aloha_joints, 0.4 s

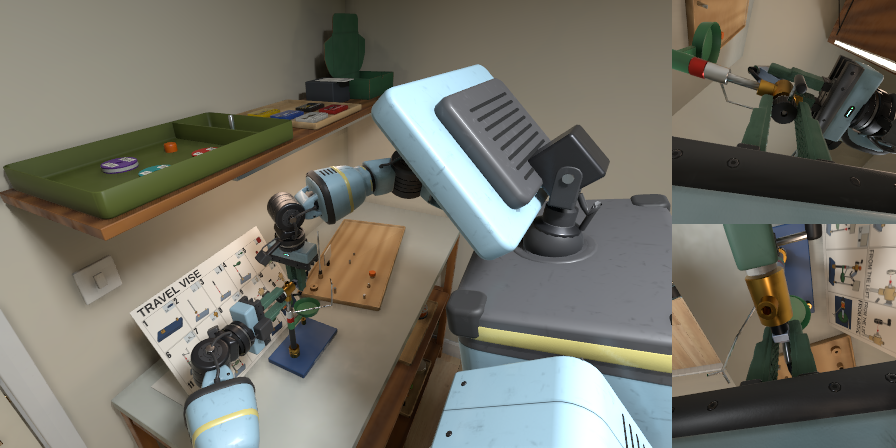R joints 120 10 -110 70 -71 84 -37, 542 -62 222, -1 -7 -100, 100 4 -1, 13. L joints 63 27 -48 78 -46 55 18, 540 18 236, 1 -100 0, 11 0 99, 25. Torso joints 494. Base. Camera 86 508 782, 45 -75 -48, -87 -49 -4
[1.104, 0.465, -0.844, 1.362, -0.802, 0.969, 0.314, 0.22, 2.090, 0.176, -1.918, 1.219, -1.231, 1.462, -0.649, 0.12, 0.494, 0.000, 0.000, 0.000]

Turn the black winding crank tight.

[1.054, 0.423, -0.741, 1.368, -0.913, 1.013, -0.223, 0.00, 2.090, 0.176, -1.918, 1.221, -1.230, 1.462, -0.651, 0.00, 0.494, 0.000, 0.000, 0.000]
